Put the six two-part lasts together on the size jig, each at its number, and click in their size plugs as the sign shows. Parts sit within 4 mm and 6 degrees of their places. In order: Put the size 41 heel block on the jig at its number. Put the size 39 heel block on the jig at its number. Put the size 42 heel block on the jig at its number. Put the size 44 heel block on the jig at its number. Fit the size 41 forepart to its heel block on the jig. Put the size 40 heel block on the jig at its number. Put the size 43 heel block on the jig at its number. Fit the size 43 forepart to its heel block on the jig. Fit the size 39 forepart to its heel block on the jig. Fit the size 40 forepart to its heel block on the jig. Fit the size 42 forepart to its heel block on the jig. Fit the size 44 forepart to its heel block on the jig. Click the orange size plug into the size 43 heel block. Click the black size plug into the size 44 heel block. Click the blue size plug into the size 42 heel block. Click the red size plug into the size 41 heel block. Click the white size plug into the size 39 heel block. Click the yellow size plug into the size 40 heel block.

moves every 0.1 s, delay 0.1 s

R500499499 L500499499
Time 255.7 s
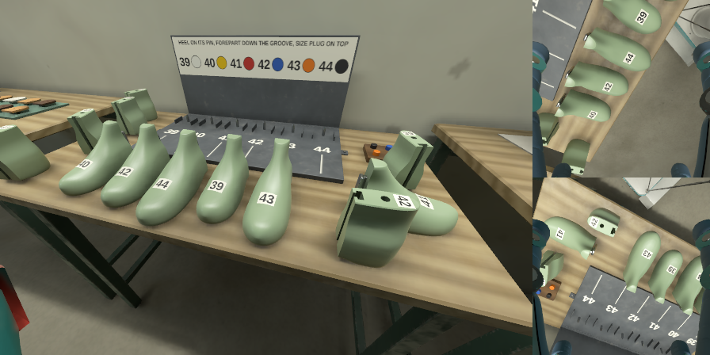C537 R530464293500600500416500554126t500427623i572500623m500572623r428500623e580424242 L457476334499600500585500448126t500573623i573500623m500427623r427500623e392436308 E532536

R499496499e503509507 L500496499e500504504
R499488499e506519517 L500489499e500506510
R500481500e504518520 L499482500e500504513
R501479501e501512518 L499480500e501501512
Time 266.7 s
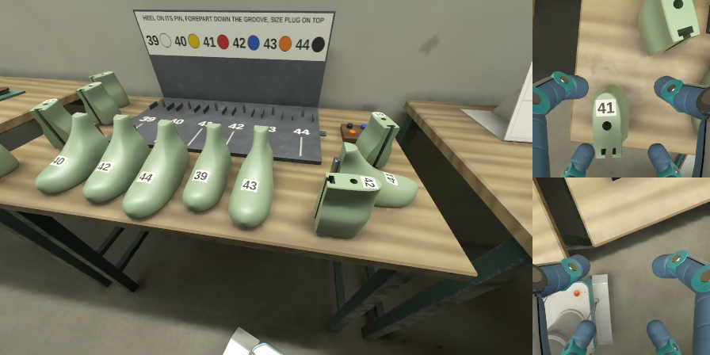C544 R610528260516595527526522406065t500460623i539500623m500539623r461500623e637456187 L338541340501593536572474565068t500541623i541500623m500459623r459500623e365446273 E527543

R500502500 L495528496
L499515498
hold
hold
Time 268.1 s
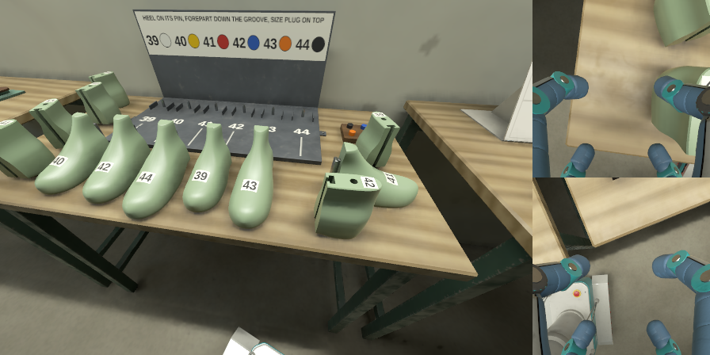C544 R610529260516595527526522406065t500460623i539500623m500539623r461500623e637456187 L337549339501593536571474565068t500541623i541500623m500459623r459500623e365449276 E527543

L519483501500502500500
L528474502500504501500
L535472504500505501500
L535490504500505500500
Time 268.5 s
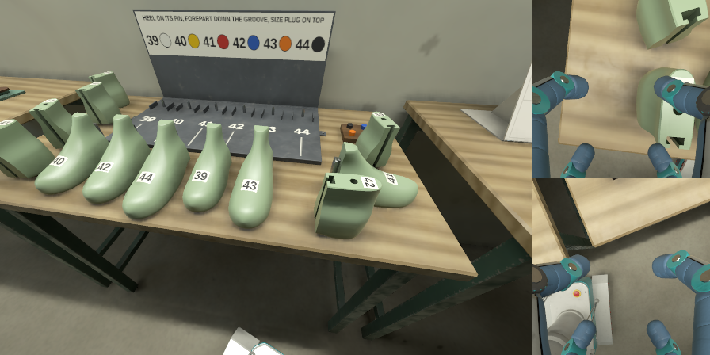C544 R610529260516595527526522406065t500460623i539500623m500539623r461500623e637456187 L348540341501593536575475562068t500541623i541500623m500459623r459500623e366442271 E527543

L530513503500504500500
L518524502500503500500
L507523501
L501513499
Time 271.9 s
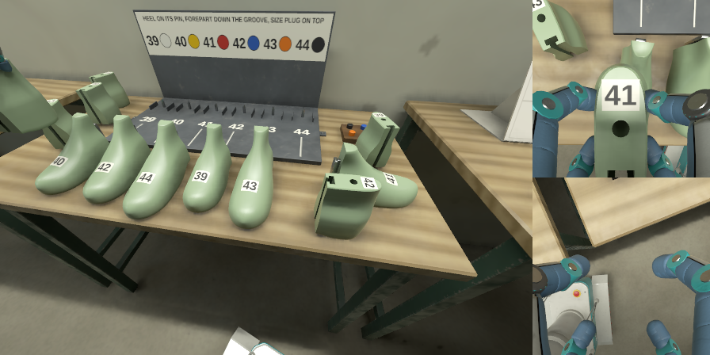C544 R610529260516595527526522406065t500460623i539500623m500539623r461500623e637456187 L389527339505594534580476555043t500527622i528500622m500471623r472500623e372430267 E527543

L552488498499503499500
L551489498
L552489498500502500500
L552489498500503500500
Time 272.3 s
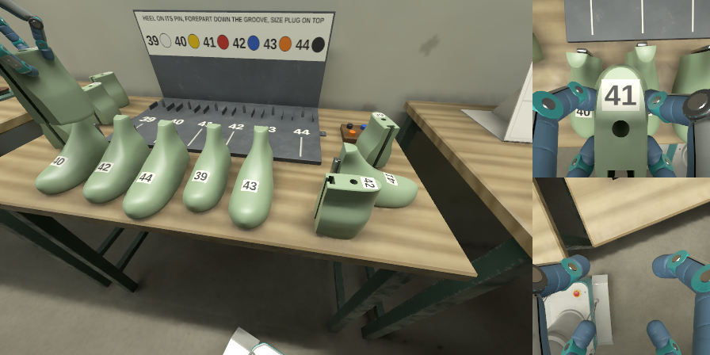C544 R610529260516595527526522406065t500460623i539500623m500539623r461500623e637456187 L411523339506594533582476552043t500527622i528500622m500471623r472500623e372432272 E527543

L553488498500503499500
L553488498499502499500
L552489498499502500500
L552489498500503500500
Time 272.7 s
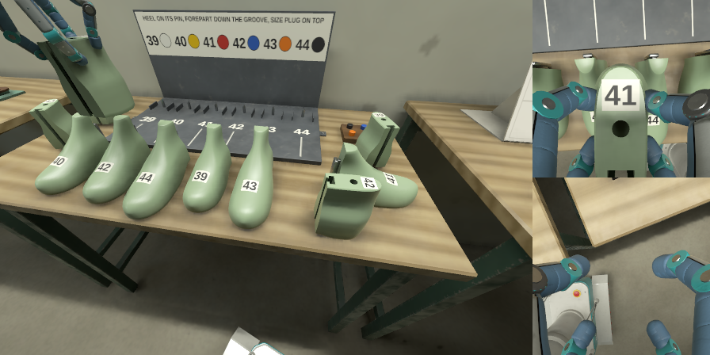C544 R610529260516595527526522406065t500460623i539500623m500539623r461500623e637456187 L432519338507594532584477549043t500527622i528500622m500471623r472500623e371447287 E527543

L552489498500503500500e516550549
L552488498500503500500
L552488498500503500500
L551489498499502500500
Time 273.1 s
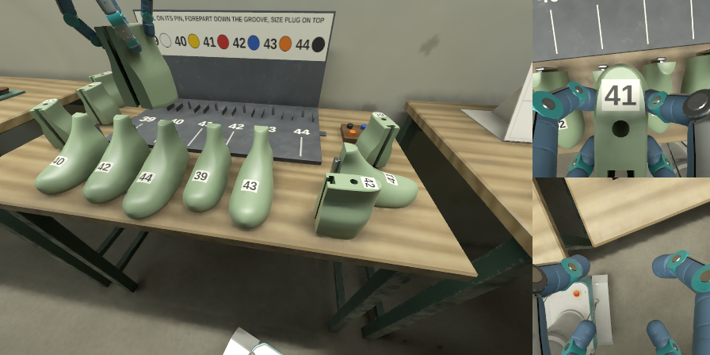C544 R610529260516595527526522406065t500460623i539500623m500539623r461500623e637456187 L458514338509594532586477546043t500527622i528500622m500471623r472500623e382467308 E527543

L552489497500502500500
L552489497500503500500
L552488497
L551488497500502500500
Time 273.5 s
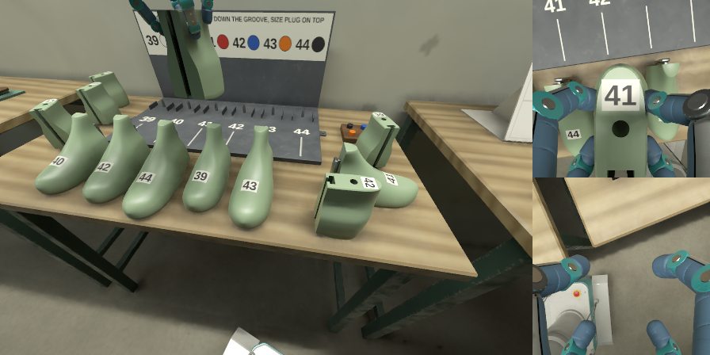C544 R610529260516595527526522406065t500460623i539500623m500539623r461500623e637456187 L478511338510595530587477543043t500527622i528500622m500471623r472500623e406475324 E527543

L551489498500503500500
L552489498500503499500e550490512
L551488497500503499500e548482508
L551487497500502500500
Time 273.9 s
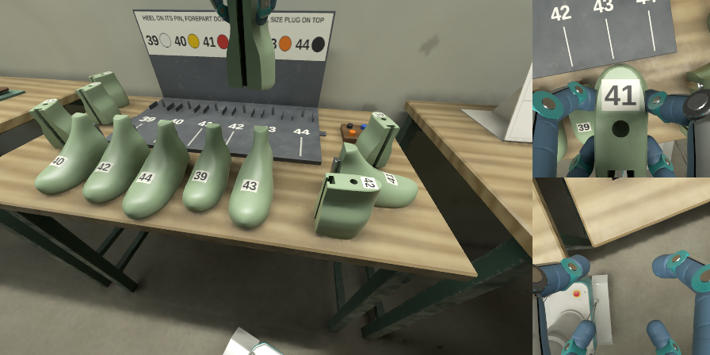C544 R610529260516595526526522406065t500460623i539500623m500539623r461500623e637456187 L501506337511595530589477540043t500527622i528500622m500471623r472500623e429471330 E527543

L551488497500502500500
L551488498500503499500
L550492498500503499500
L545505497500502500500
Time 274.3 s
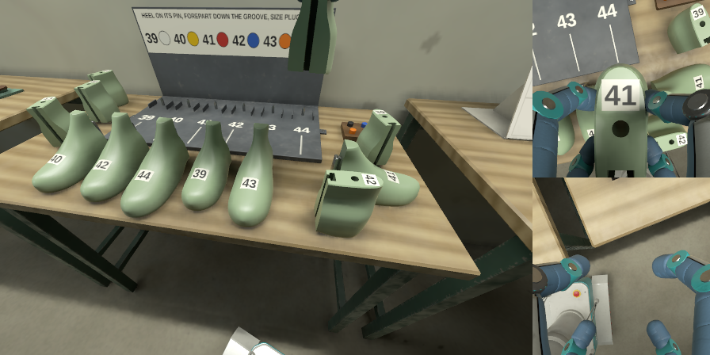C544 R610527260516595527526522406065t500460623i539500623m500539623r461500623e637455187 L525501337512595529590478537043t500527622i528500622m500471623r472500623e451467328 E527543

L538518497500502500500
L522524498
L507523499
L499514499
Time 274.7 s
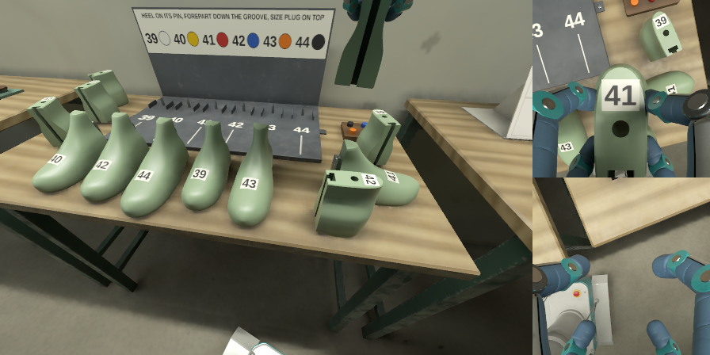C544 R610527260516595526526522406065t500460623i539500623m500539623r461500623e637455187 L538510336512595528591478535043t500527622i528500622m500471623r472500623e461471326 E527543

hold
L499498499
hold
hold
hold
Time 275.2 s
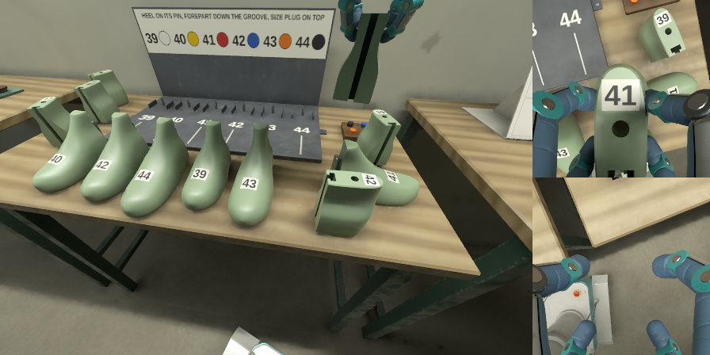C544 R610527260516595526526522406065t500460623i539500623m500539623r461500623e637455187 L538513337512595528591478535043t500527622i528500622m500471623r472500623e461472326 E527543

hold
L499497498
hold
L499497499
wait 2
B500500502
B500500507
B500500516
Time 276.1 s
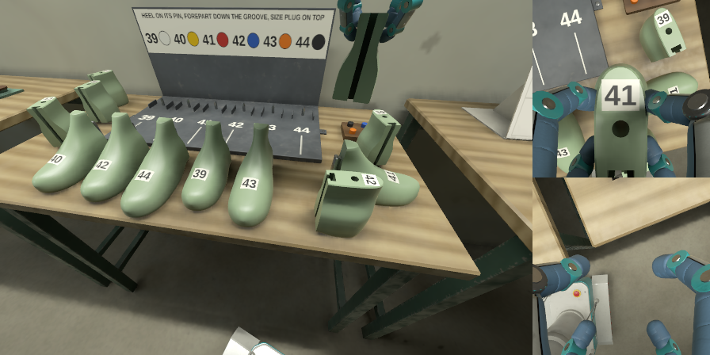C544 R610527260516595526526522406065t500460623i539500623m500539623r461500623e637455187 L538512337512595528591478535043t500527622i528500622m500471623r472500623e460472326 E527543

B500500526
R499498499 L498497499 B500501534
R499498500 B500502540
L499498500 B500504546
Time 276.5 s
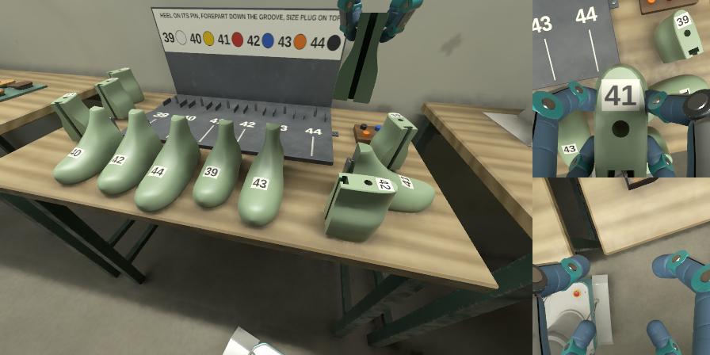C544 R610527260516595527526522406065t500460623i539500623m500539623r461500623e637455187 L538512337512595528591478535043t500527622i528500622m500471623r472500623e460472327 E527543

B500505553
R499499500 B500507558
L499497499 B500509563
B500511568
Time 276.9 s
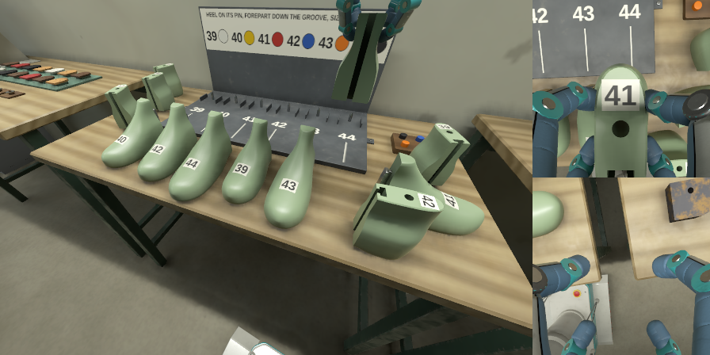C544 R610527261516595527526522406065t500460623i539500623m500539623r461500623e637456187 L538512337512595528591478535043t500527622i528500622m500471623r472500623e460472327 E527543

L499498500 B500513570
B499516573
R500499500 B499519573
B500521578
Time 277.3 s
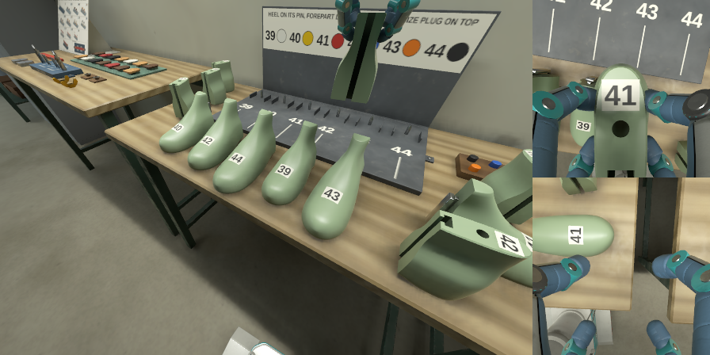C544 R610527261516595526526522406065t500460623i539500623m500539623r461500623e638456192 L538512337512595528591478535043t500527622i528500622m500471623r472500623e457472325 E527543

B501524579
L499498501 B501527577
B502529576
R499498498 B504532577
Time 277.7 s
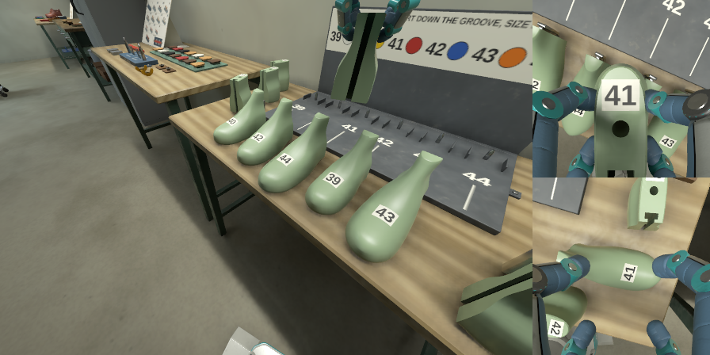C544 R610527261516595527526522406065t500460623i539500623m500539623r461500623e637456188 L538512337512595528591478535043t500527622i528500622m500471623r472500623e460472327 E527543

L499498501500499500500 B505535572
B505536561
R501499498 B505539551
R500499496501500500500 B505542544
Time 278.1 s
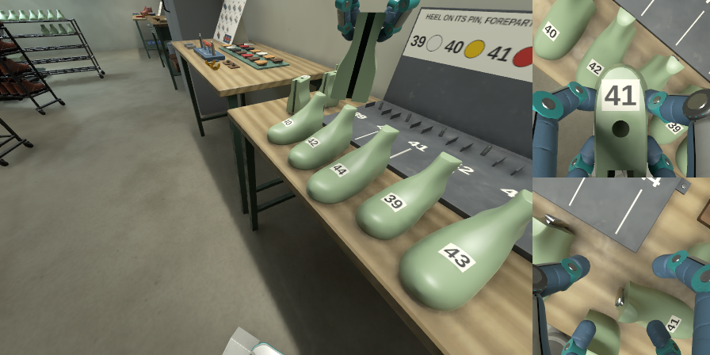C544 R609527261516595526526522406065t500460623i539500623m500539623r461500623e638455191 L537512337512595528591478535043t500527622i528500622m500471623r472500623e457472325 E527543

R499499499 B504544536
B503546529
B503547530
B503549523
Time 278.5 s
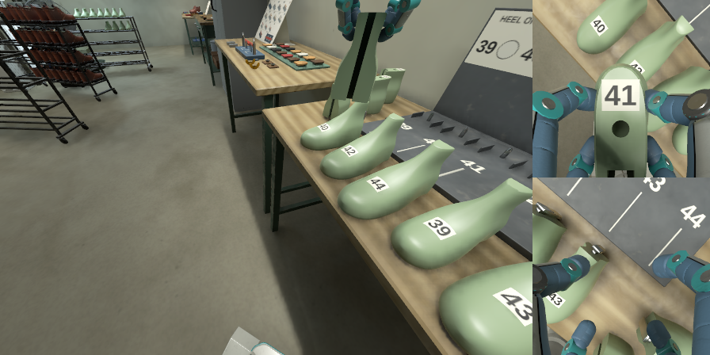C544 R609527261516595527526522406065t500460623i539500623m500539623r461500623e637456190 L538512337512595528591478535043t500527622i528500622m500471623r472500623e458472326 E527543

B502551508
R501499499 L501499499500501500500 B501552504
L501496495 B500552506
B502552500
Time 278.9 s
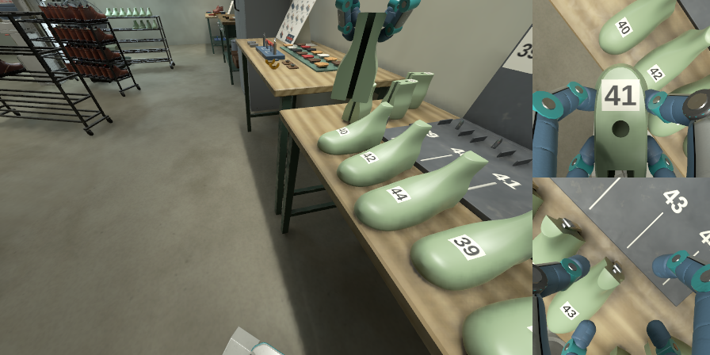C544 R609527260516595527526522406065t500460623i539500623m500539623r461500623e636455187 L538512337512595528591478535043t500527622i528500622m500471623r472500623e460472326 E527543

B511552491
R500499502 L500499502 B526552466
R503501502 B539550445
R503501500 L504499501 B548548429
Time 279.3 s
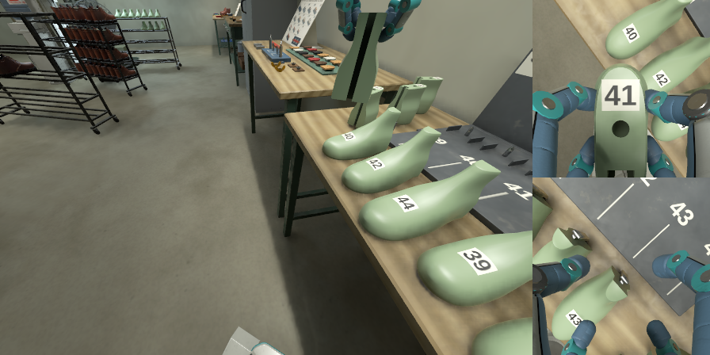C544 R610527260516595527526522406065t500460623i539500623m500539623r461500623e638456187 L538512337513595528591478535043t500527622i528500622m500471623r472500623e463472330 E527543

L501498499 B552545421
R499498498 L500497498 B554541421
B551539424
B543537430
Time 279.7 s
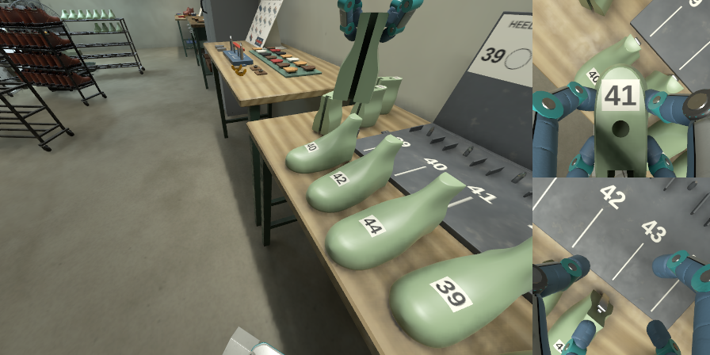C544 R610527260516595527526522406065t500460623i539500623m500539623r461500623e637455186 L538512336512595528591478535043t500527622i528500622m500471623r472500623e464472329 E527543

B532535443
B518534459
B506533467
L498496496 B502532472
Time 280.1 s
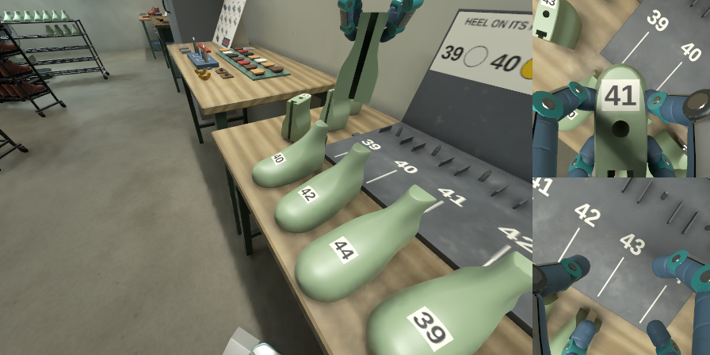C544 R610527260516595527526522406065t500460623i539500623m500539623r461500623e637455185 L538513337512595528591478535043t500527622i528500622m500471623r472500623e460472325 E527543

R500498497 B501529490
B502528486
L499499502 B502528473
B502528460
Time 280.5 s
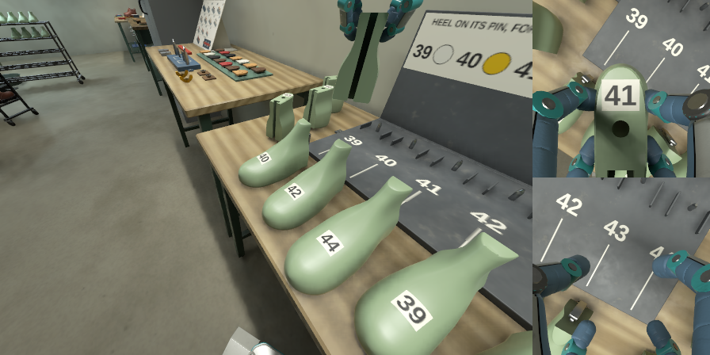C544 R610527260516595527526522406065t500460623i539500623m500539623r461500623e636455182 L538513337512595528591478535043t500527622i528500622m500471623r472500623e463472326 E527543

B501526461
B501524457
B502523450
L501499500 B503522442
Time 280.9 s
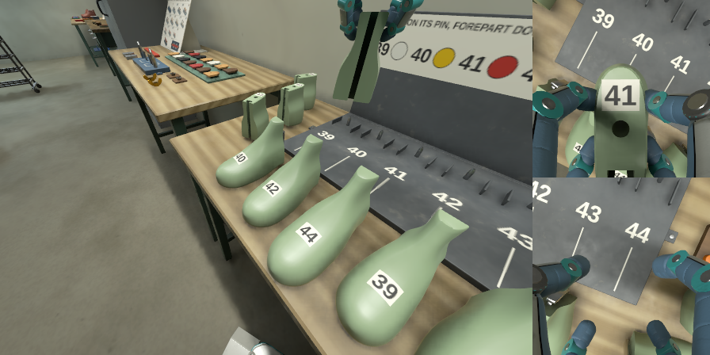C544 R610527260516595527526522406065t500460623i539500623m500539623r461500623e637455186 L538512337512595528591478535043t500527622i528500622m500471623r472500623e461472326 E527543

R501499498 B503520436
L500497498 B503517432
B503515430
B503513426
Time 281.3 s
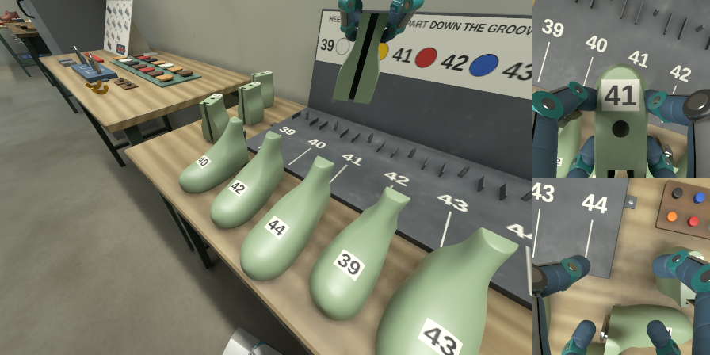C544 R610527260516595527526523406065t500460623i539500623m500539623r461500623e636455182 L538512337512595528591478535043t500527622i528500622m500471623r472500623e464472327 E527543

B504511423
R500499499 L500497499 B505508421
R500499499 B505506418
L501498499 B504504415
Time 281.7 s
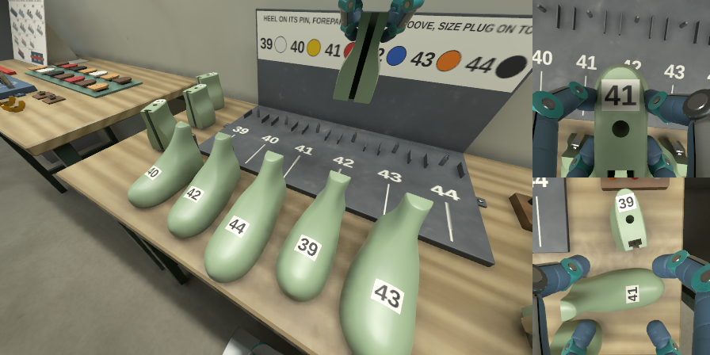C544 R610527260516595527526522406065t500460623i539500623m500539623r461500623e636455182 L538512336512595528591478535043t500527622i528500622m500471623r472500623e464472327 E527543

B503501416
B503498420
B503495421
B503492422
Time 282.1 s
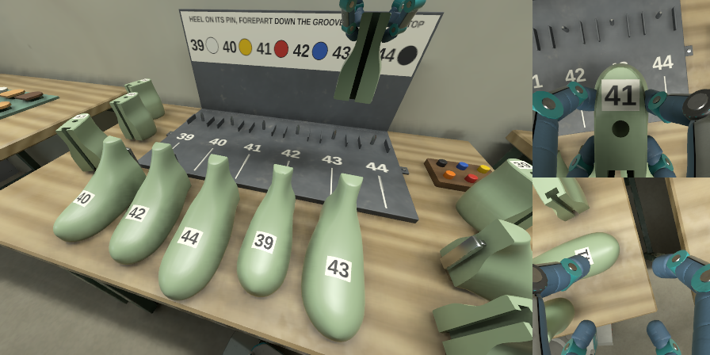C544 R610527260516595527526523406065t500460623i539500623m500539623r461500623e636455182 L539512336512595528591478535043t500527622i528500622m500471623r472500623e464472328 E527543

B503490424
R500498499 B503487431
B501484440
B501482442
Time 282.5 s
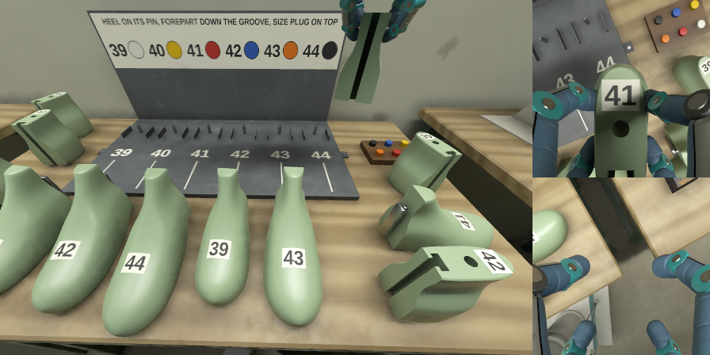C544 R610527260516595527526522406065t500460623i539500623m500539623r461500623e637455186 L539512336512595528591478535043t500527622i528500622m500471623r472500623e461472326 E527543

B502480438
B503478444
R501500501 B504476456
B504474464
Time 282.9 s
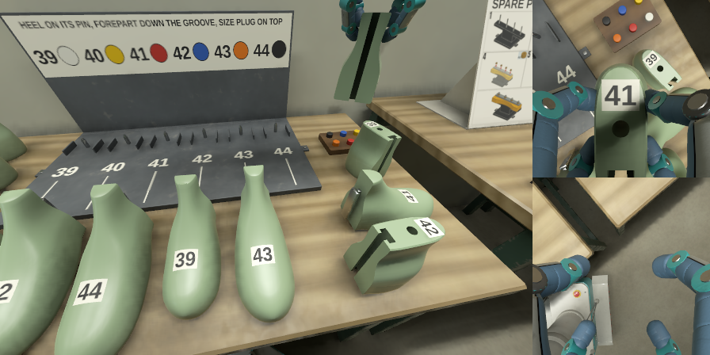C544 R610527260516595527526522406065t500460623i539500623m500539623r461500623e637455186 L539512336512595528591478535043t500527622i528500622m500471623r472500623e461472326 E527543

B503472474
B502471480
L498497498 B502470479
B502469484
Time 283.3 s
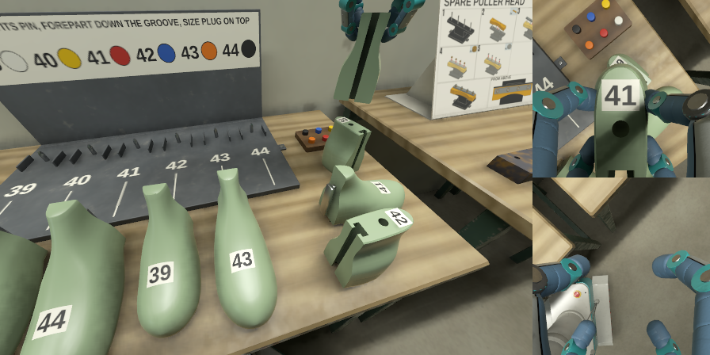C544 R610527260516595527526522406065t500460623i539500623m500539623r461500623e636455184 L538512336512595528591478535043t500527622i528500622m500471623r472500623e462472326 E527543

hold
hold
R499498499 L498497499
L499497499
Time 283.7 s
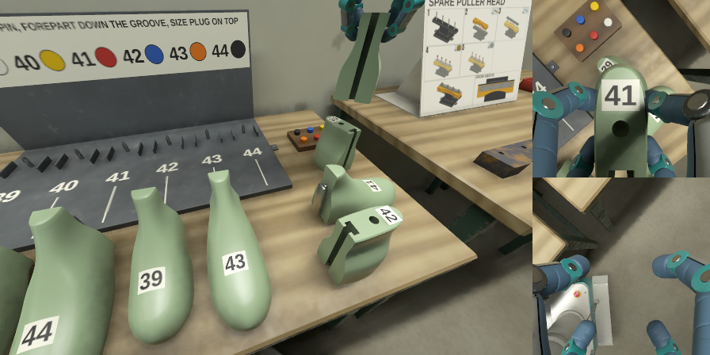C544 R610527260516595527526522406065t500460623i539500623m500539623r461500623e637455186 L538512336512595528591478535043t500527622i528500622m500471623r472500623e461472326 E527543

hold
hold
hold
B500500500
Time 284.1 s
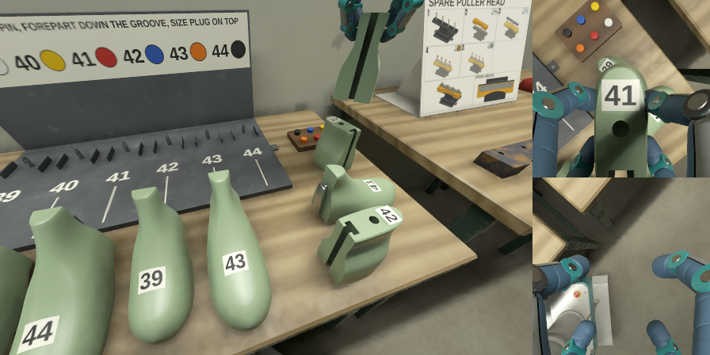C544 R610527260516595527526522406065t500460623i539500623m500539623r461500623e637455186 L538512336512595528591478535043t500527622i528500622m500471623r472500623e461472326 E527543

E512500
E538500
E567500
E584500
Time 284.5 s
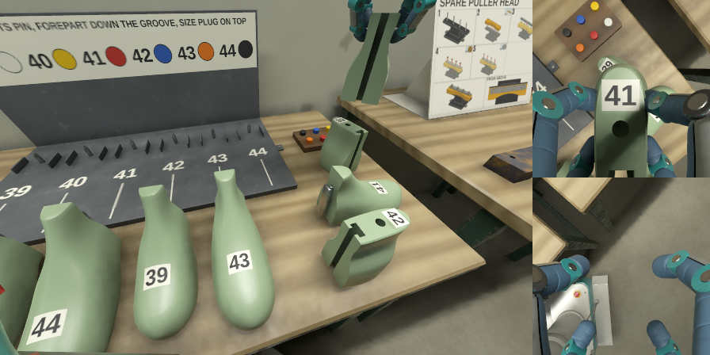C544 R613527250518595526518522404065t500460623i539500623m500539623r461500623e632455174 L548512333515595527594478526043t500527622i528500622m500471623r472500623e470472329 E532543

E580500
E554500
hold
hold
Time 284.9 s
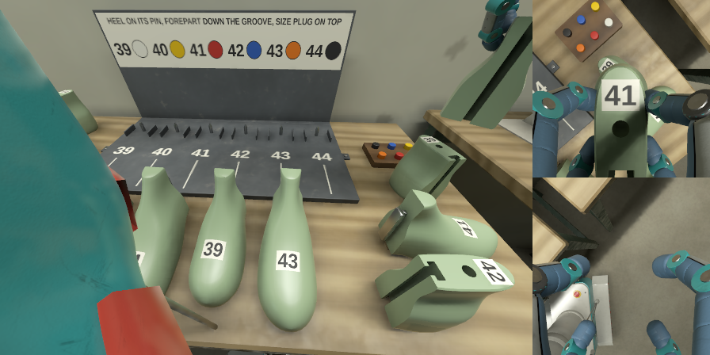C544 R614527215525595519487522403065t500460623i539500623m500539623r461500623e609455136 L578512313522595521597478496043t500527622i528500622m500471623r472500623e503472335 E550543

Lt500473485i462499476m501540474r539499474
hold
hold
hold
L489499505500498500500
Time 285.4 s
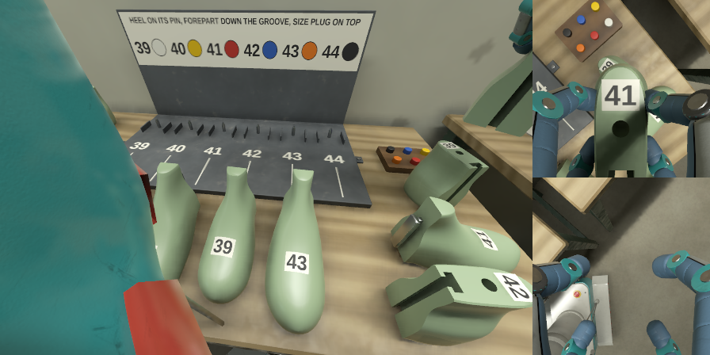C544 R614527213526595518486522404065t500460623i539500623m500539623r461500623e608455135 L579512313523595521597478495043t500527622i528500622m500471623r472500622e504472335 E551543

L478501512500496500500
L467502520500494500500
L459503525500493500500
L456504526501492500500
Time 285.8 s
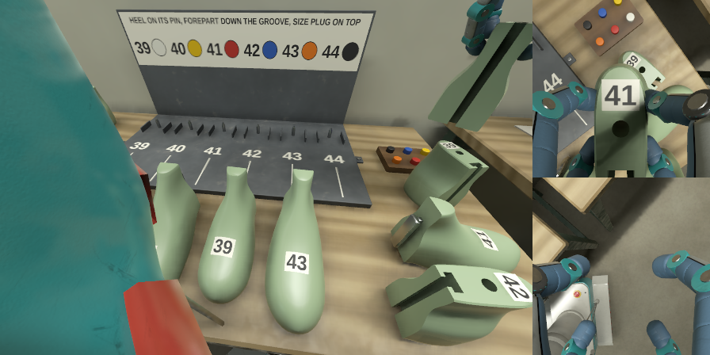C544 R614527213526595518486522404065t500460623i539500623m500539623r461500623e608455135 L566514320521595522597478503043t500527622i528500622m500471623r472500622e493474343 E551543

L455505526501492500500
L455505526500492500500
L455505527500491500500
L455504527501491500500
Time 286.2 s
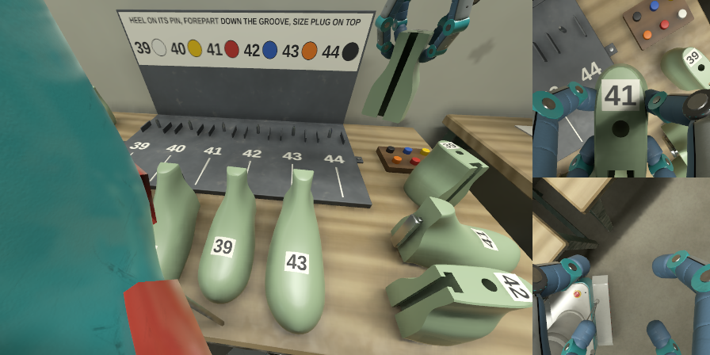C544 R614527213526595518486522404065t500460623i539500623m500539623r461500623e608455135 L546517332518595526596477515043t500527622i528500622m500471623r472500622e473475352 E551543

L455504527501492500500
L456504527500492500500
L455505527500492500500
L456505526501492500500
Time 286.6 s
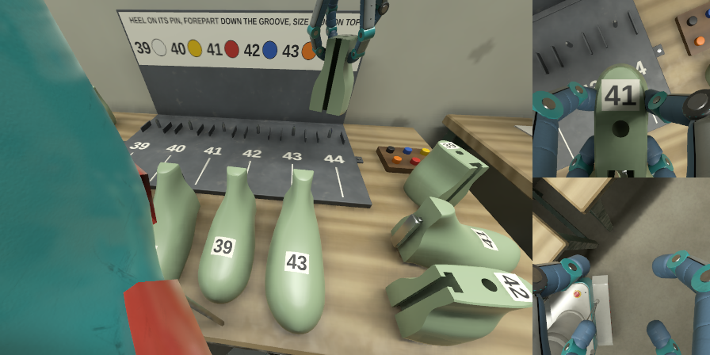C544 R614527213526595518486522404065t500460623i539500623m500539623r461500623e608455135 L527520345515595529594477527043t500527622i528500622m500471623r472500622e451474355 E551543

L456504526501492500500
L456504527500492500500
L456504527500492500500
L455505527501491501500
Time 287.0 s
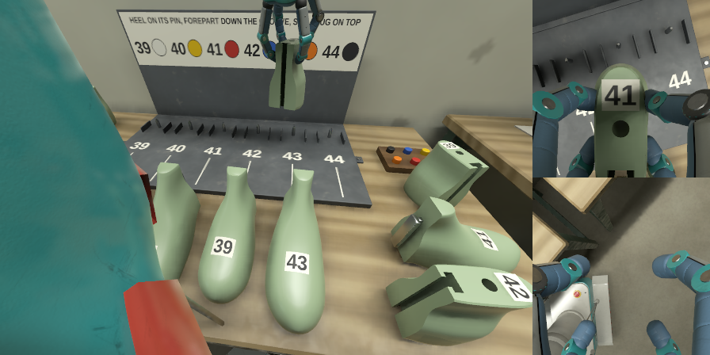C544 R614527213526595518486522404065t500460623i539500623m500539623r461500623e608455135 L507523357512594531590477538043t500527622i528500622m500471623r472500622e430469352 E551543

L456505526501491501500
L456505527501492500500
L456505527501492500500
L456507526500492500500
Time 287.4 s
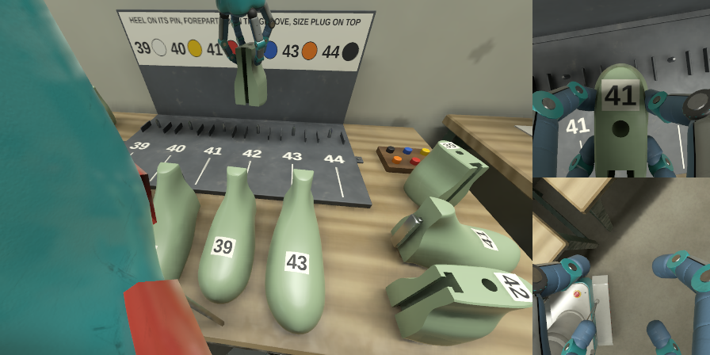C544 R614527213526595518486522404065t500460623i539500623m500539623r461500623e608455135 L488527369507594533584476549043t500527622i528500622m500471623r472500622e414459344 E551543

L457511526500492500500
L463520523501493500500
L470528518501494500500
L482528510
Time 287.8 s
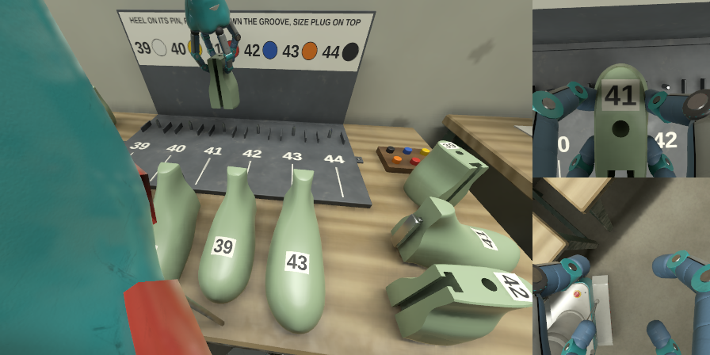C544 R614527213526595518486522404065t500460623i539500623m500539623r461500623e608455135 L471536379504594534578476557043t500527622i528500622m500471623r472500622e408455339 E551543

L492524503
L498513500500499500500
hold
hold
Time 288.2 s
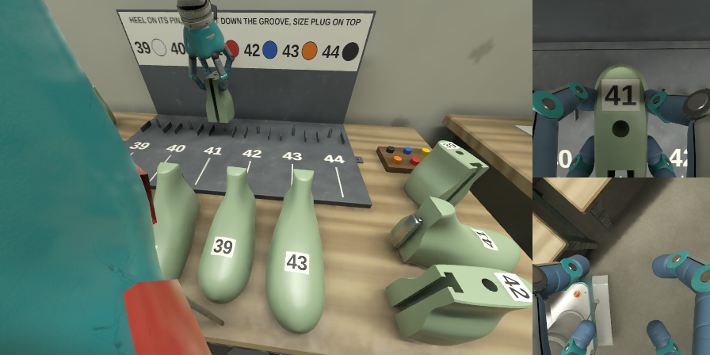C544 R614527213526595518486522404065t500460623i539500623m500539623r461500623e608455135 L469543380503594534578476558043t500527622i528500622m500471623r472500622e408458340 E551543

hold
hold
hold
L501497499
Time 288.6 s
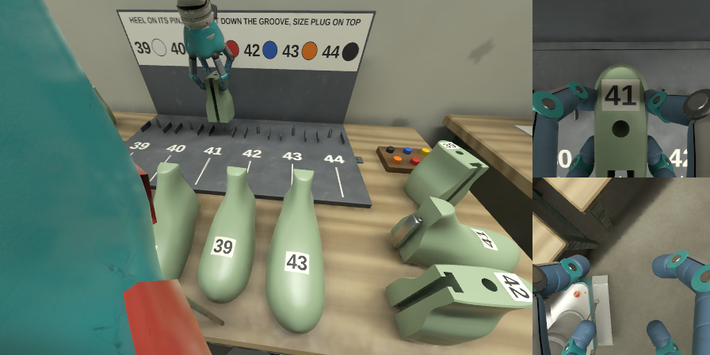C544 R614527213526595518486522404065t500460623i539500623m500539623r461500623e608455135 L469543380503594534578476558043t500527622i528500622m500471623r472500622e408458340 E551543

hold
L501498499
hold
hold
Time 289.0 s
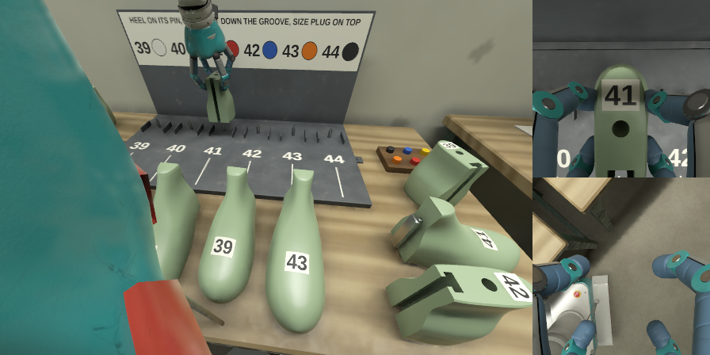C544 R614527213526595518486522404065t500460623i539500623m500539623r461500623e608455135 L470543380503594534578476558043t500527622i528500622m500471623r472500622e408458341 E551543

hold
L498499500
L496500500501500500500
L496502500
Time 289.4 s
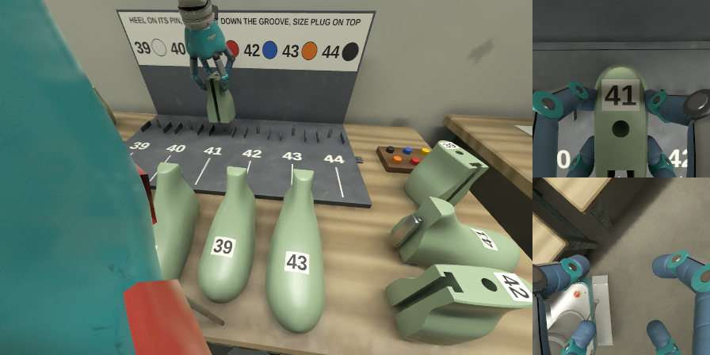C544 R614527213526595518486522404065t500460623i539500623m500539623r461500623e608455135 L469544380503594535578476558043t500527622i528500622m500471623r472500622e408458340 E551543

L498503499
L499503499
L499503500
L499503500
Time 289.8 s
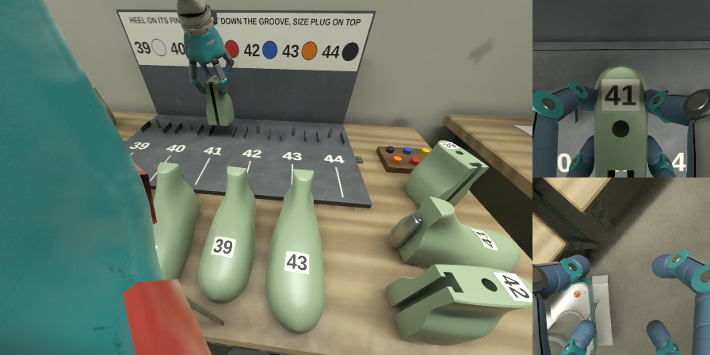C544 R614527213526595518486522404065t500460623i539500623m500539623r461500623e608455135 L468547380503594535578476558043t500527622i528500622m500471623r472500622e408459341 E551543

L499503499
L500503499
L500503499
L500503499
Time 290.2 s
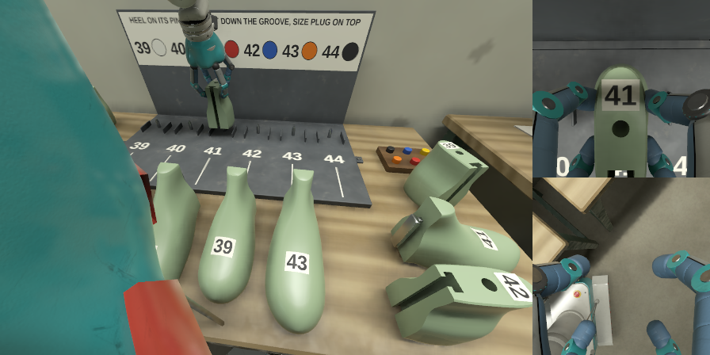C544 R614527213526595518486522404065t500460623i539500623m500539623r461500623e608455135 L468549380503594535578476558043t500527622i528500622m500471623r472500622e409461341 E551543

L499503499
L499503499
L500503499
L500503499
